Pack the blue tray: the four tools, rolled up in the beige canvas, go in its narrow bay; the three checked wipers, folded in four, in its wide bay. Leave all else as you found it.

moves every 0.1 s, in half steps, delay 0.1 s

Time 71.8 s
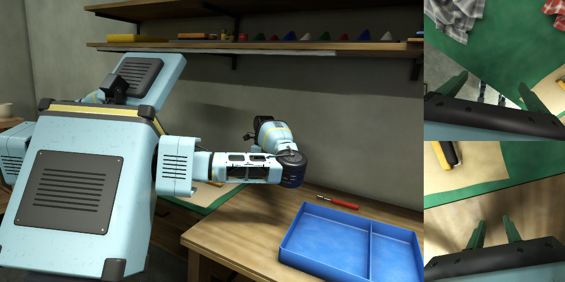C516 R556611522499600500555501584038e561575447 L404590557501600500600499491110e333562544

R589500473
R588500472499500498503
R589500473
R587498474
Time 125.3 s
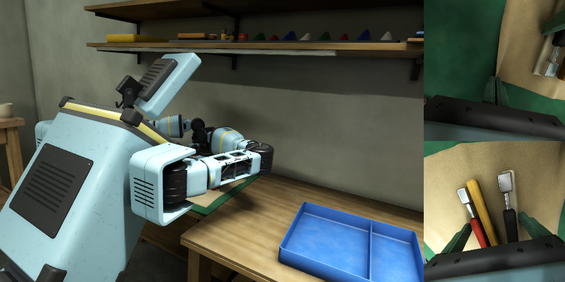C516 R494628533500600500553500585104e541576471 L487627576511599492446499416002e406580564

R502500499500500500494
R503500501500500500488
hold
R499500503500500500494
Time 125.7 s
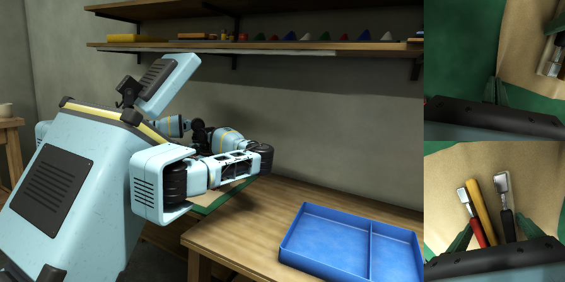C516 R494628533500600500553500584092e541576471 L487627576511599492446499416002e406580564

R502500504
R502500504500500500494
hold
R501500502500500500494
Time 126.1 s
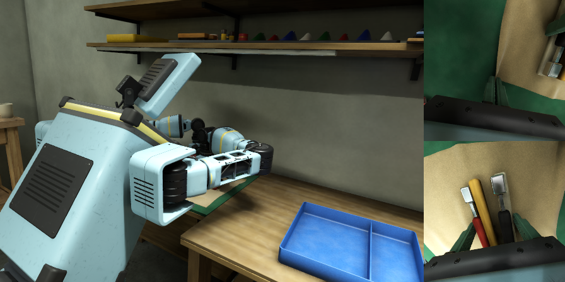C516 R495628533500600500554500584080e540576471 L487627576511599492446499416002e406580564

hold
R501500502500500500494
R501500502
R502500504500500500494
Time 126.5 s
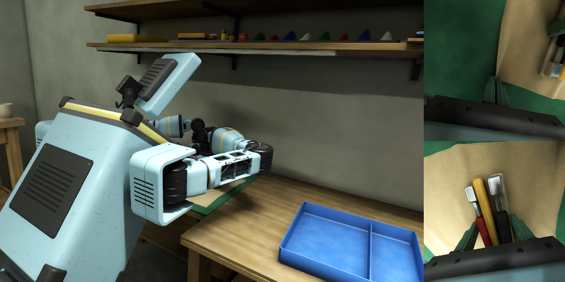C516 R495628534500600500553500584068e540576471 L487627576511599492446499416002e406580564

hold
R503500501500500500494
R503500501
R502500504
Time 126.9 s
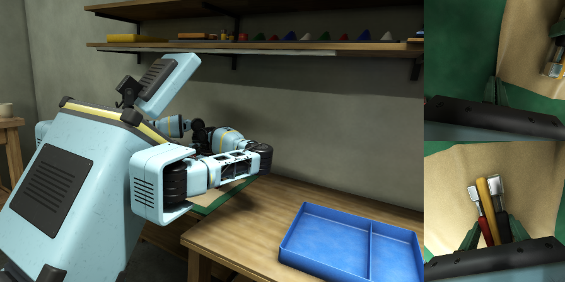C516 R495628534500600500553500585058e540576471 L487627576511599492446499416002e406580564

R501500502
hold
hold
R500500500500500500510
hold
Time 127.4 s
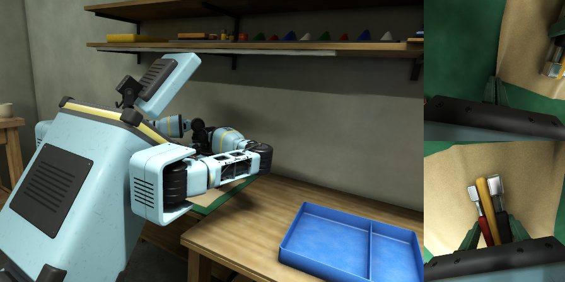C516 R495628534500600500553500585058e540576472 L487627576511599492446499416002e406580564

hold
hold
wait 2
R500482500
R500464500
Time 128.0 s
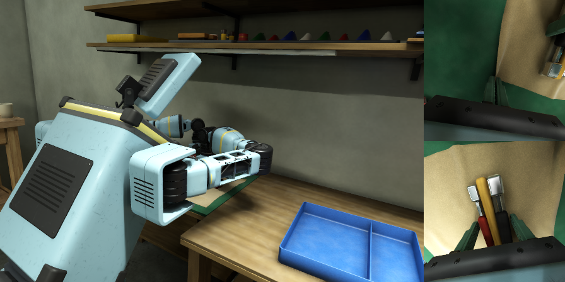C516 R495628534500600500553500585068e540576472 L487627576511599492446499416002e406580564

R505450502e499470498
R512446503500500500494e500466496
R531458506
R548478510498500501489
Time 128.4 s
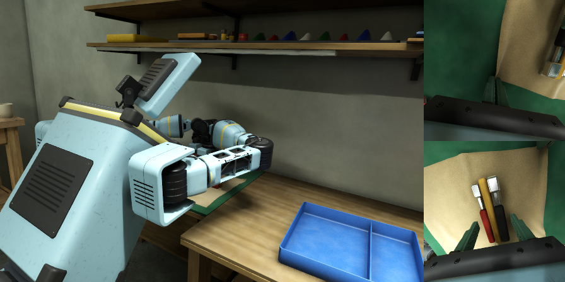C516 R497617535500600500553500585062e540570471 L487627576511599492446499416002e406580564

R557490513
R560496514498500501494
R560498514498502501500
R560498514498502501494
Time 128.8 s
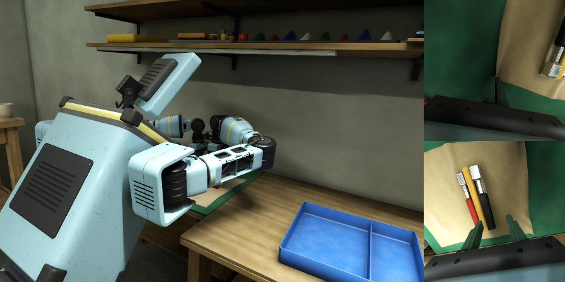C516 R510615538499600498554502584050e542570468 L487627576511599492446499416002e406580564

R560496514
R560496514498500501494
R560498514
R557502513500500500496
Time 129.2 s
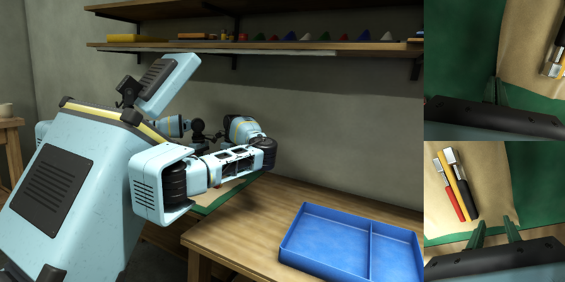C516 R524614541498600497554504584038e542570468 L487627576511599492446499416002e406580564

R555510512500500500500
R549522512
R534532509e499508503
R521536504
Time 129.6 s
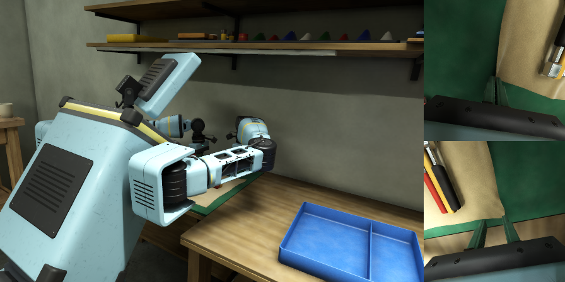C516 R535618544497600497554504584034e542572469 L487627576511599492446499416002e406580564

R512530503
R508524503
hold
R502504499
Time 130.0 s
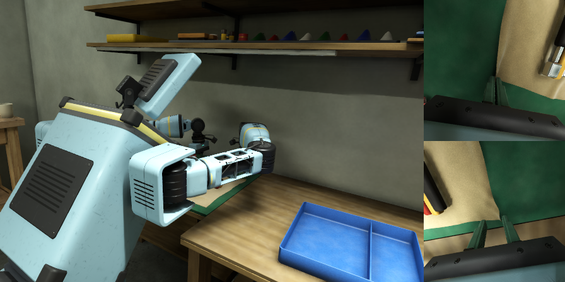C516 R537624545497600497554504584034e542574469 L487627576511599492446499416002e406580564

hold
R500500500
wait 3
R498500501
hold
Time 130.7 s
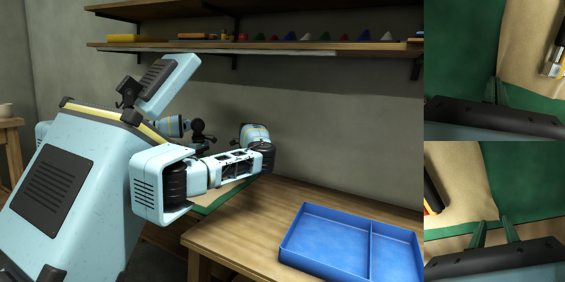C516 R537624544498600497554504584034e542574469 L487627576511599492446499416002e406580564

hold
hold
R501510502498500501497
R502520504
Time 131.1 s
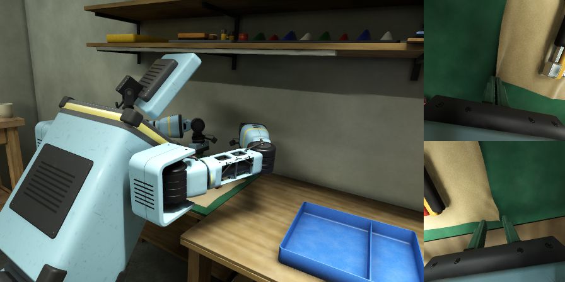C516 R537624545497600496554504584034e541575470 L487627576511599492446499416002e406580564

R500524504
R501518502500502500500
R500508500
R500502500
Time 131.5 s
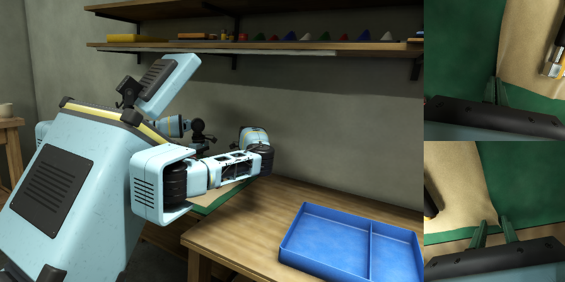C516 R537628545497600496555505583031e541577470 L487627576511599492446499416002e406580564

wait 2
R500502500
R500504500
R500504500
R500504500
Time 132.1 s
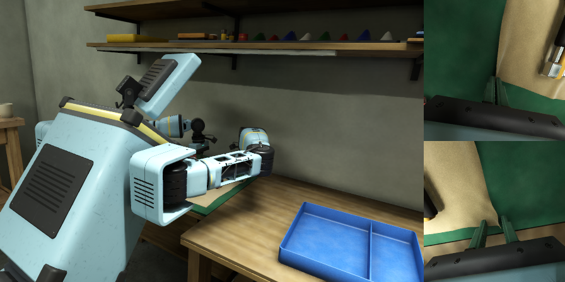C516 R537629545497600496555505584031e541577470 L487627576511599492446499416002e406580564

R500506500
R500506500
R500506500
hold
R499506498500500500491
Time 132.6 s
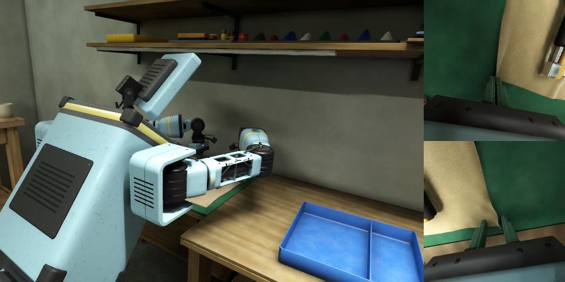C516 R537629545497600496555505584031e541577470 L487627576511599492446499416002e406580564

R498506494
R495506493498500501485
R497506493
R498506494499500498493
